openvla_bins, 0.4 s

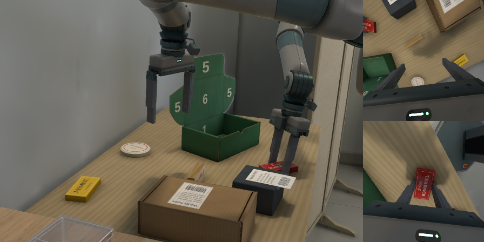R 298 139 1413, -18 96 23, 44 29 -85, 55. L -34 -22 1271, -6 94 34, -68 21 -71, 128. Base. Camera 573, 3 -95 -31

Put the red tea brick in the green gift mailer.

129 98 118 128 128 128 102 128 128 128 128 128 128 255 128 128 128
